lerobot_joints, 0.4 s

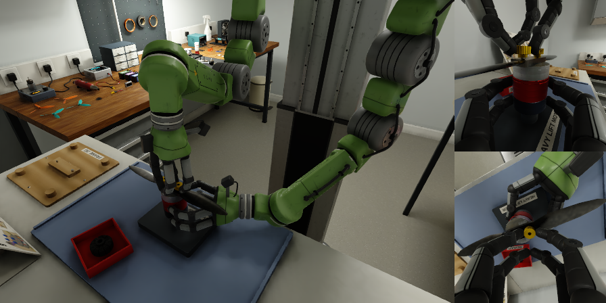R joints -10 -12 54 76 114 151 57, 486 -136 162, 7 -3 -100, 36 93 0, 18, tips 18 -17 147, 18 17 147, -18 7 144, -18 -8 143. L joints -27 2 -12 79 130 -44 -23, 466 -146 85, 51 -86 0, -86 -51 0, 49, tips 18 32 146, 18 -33 146, -18 -34 146, -18 33 146. Torso joints 831. Base. Camera 784 212 549, -69 -46 -56, -56 83 0
{"right_j1.pos": -10.3, "right_j2.pos": -11.8, "right_j3.pos": 54.1, "right_j4.pos": 75.7, "right_j5.pos": 114.2, "right_j6.pos": 151.5, "right_j7.pos": 57.0, "right_grip.pos": 14, "right_thumb_x.pos": 18.2, "right_thumb_y.pos": -17.2, "right_thumb_z.pos": 146.7, "right_index_x.pos": 18.4, "right_index_y.pos": 16.5, "right_index_z.pos": 146.8, "right_middle_x.pos": -18.4, "right_middle_y.pos": 6.8, "right_middle_z.pos": 143.5, "right_ring_x.pos": -18.4, "right_ring_y.pos": -7.6, "right_ring_z.pos": 143.4, "left_j1.pos": -26.6, "left_j2.pos": 2.1, "left_j3.pos": -11.9, "left_j4.pos": 79.3, "left_j5.pos": 129.9, "left_j6.pos": -44.0, "left_j7.pos": -23.1, "left_grip.pos": 39, "left_thumb_x.pos": 18.3, "left_thumb_y.pos": 32.2, "left_thumb_z.pos": 146.1, "left_index_x.pos": 18.4, "left_index_y.pos": -32.7, "left_index_z.pos": 145.8, "left_middle_x.pos": -18.4, "left_middle_y.pos": -33.6, "left_middle_z.pos": 146.1, "left_ring_x.pos": -18.4, "left_ring_y.pos": 33.1, "left_ring_z.pos": 146.3, "t1.pos": 831.0, "forward.pos": 0.0, "left.pos": 0.0, "turn_left.pos": 0.0}

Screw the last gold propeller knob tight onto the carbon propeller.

{"right_j1.pos": -10.0, "right_j2.pos": -15.4, "right_j3.pos": 61.3, "right_j4.pos": 69.8, "right_j5.pos": 123.4, "right_j6.pos": 145.0, "right_j7.pos": 14.8, "right_grip.pos": 17, "right_thumb_x.pos": 18.2, "right_thumb_y.pos": -19.8, "right_thumb_z.pos": 145.8, "right_index_x.pos": 18.4, "right_index_y.pos": 18.5, "right_index_z.pos": 146.8, "right_middle_x.pos": -18.4, "right_middle_y.pos": 9.1, "right_middle_z.pos": 143.5, "right_ring_x.pos": -18.4, "right_ring_y.pos": -10.0, "right_ring_z.pos": 143.4, "left_j1.pos": -26.5, "left_j2.pos": 2.0, "left_j3.pos": -11.9, "left_j4.pos": 79.3, "left_j5.pos": 130.1, "left_j6.pos": -44.0, "left_j7.pos": -23.2, "left_grip.pos": 27, "left_thumb_x.pos": 18.3, "left_thumb_y.pos": -1.4, "left_thumb_z.pos": 132.8, "left_index_x.pos": 18.4, "left_index_y.pos": 14.5, "left_index_z.pos": 123.7, "left_middle_x.pos": -18.4, "left_middle_y.pos": 14.4, "left_middle_z.pos": 123.7, "left_ring_x.pos": -18.4, "left_ring_y.pos": -13.1, "left_ring_z.pos": 127.1, "t1.pos": 831.0, "forward.pos": 0.0, "left.pos": 0.0, "turn_left.pos": 0.0}
